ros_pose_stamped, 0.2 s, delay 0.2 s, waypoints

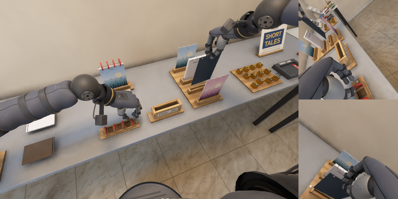R 534 -341 218, 4 1 -100, 99 17 4, 0, tips 15 41 124, 23 52 125, 7 53 124, -9 40 61, -21 39 55. L 419 -2 65, 0 0 -100, -16 99 0, 13, tips 15 -32 125, 24 -60 125, 6 -60 125, -10 -40 66, -21 -40 59. Base. Camera 122 -16 555, 59 -12 -80, -20 -98 0
right_pose: {position: {x: 0.5337, y: -0.3410, z: 0.2181}, orientation: {x: 0.646, y: 0.763, z: 0.016, w: 0.013}}
right_gripper: {position: 0.0000}
right_thumb: {thumb_x: 0.0148, thumb_y: 0.0405, thumb_z: 0.1239}
right_index: {index_x: 0.0233, index_y: 0.0524, index_z: 0.1253}
right_middle: {middle_x: 0.0065, middle_y: 0.0534, middle_z: 0.1244}
right_ring: {ring_x: -0.0095, ring_y: 0.0403, ring_z: 0.0606}
right_little: {little_x: -0.0211, little_y: 0.0393, little_z: 0.0548}
left_pose: {position: {x: 0.4193, y: -0.0016, z: 0.0650}, orientation: {x: -0.082, y: 0.997, z: 0.002, w: 0.002}}
left_gripper: {position: 0.0127}
left_thumb: {thumb_x: 0.0153, thumb_y: -0.0325, thumb_z: 0.1247}
left_index: {index_x: 0.0237, index_y: -0.0605, index_z: 0.1253}
left_middle: {middle_x: 0.0058, middle_y: -0.0600, middle_z: 0.1255}
left_ring: {ring_x: -0.0100, ring_y: -0.0403, ring_z: 0.0658}
left_little: {little_x: -0.0210, little_y: -0.0395, little_z: 0.0592}
base: {forward: 0.0000, left: 0.0000, turn_left: 0.000}

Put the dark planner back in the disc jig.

right_pose: {position: {x: 0.4942, y: -0.2588, z: 0.2288}, orientation: {x: 0.645, y: 0.764, z: 0.014, w: 0.012}}
right_thumb: {thumb_x: 0.0158, thumb_y: 0.0500, thumb_z: 0.1203}
right_index: {index_x: 0.0217, index_y: 0.0458, index_z: 0.1227}
right_middle: {middle_x: 0.0060, middle_y: 0.0501, middle_z: 0.1227}
right_ring: {ring_x: -0.0104, ring_y: 0.0413, ring_z: 0.0572}
right_little: {little_x: -0.0209, little_y: 0.0410, little_z: 0.0514}
left_pose: {position: {x: 0.4196, y: -0.0014, z: 0.0652}, orientation: {x: -0.082, y: 0.997, z: 0.002, w: 0.002}}
left_gripper: {position: 0.0124}
left_thumb: {thumb_x: 0.0153, thumb_y: -0.0327, thumb_z: 0.1247}
left_index: {index_x: 0.0237, index_y: -0.0609, index_z: 0.1258}
left_middle: {middle_x: 0.0058, middle_y: -0.0605, middle_z: 0.1256}
left_ring: {ring_x: -0.0101, ring_y: -0.0404, ring_z: 0.0664}
left_little: {little_x: -0.0215, little_y: -0.0395, little_z: 0.0601}
base: {forward: 0.0001, left: 0.0000, turn_left: 0.000}
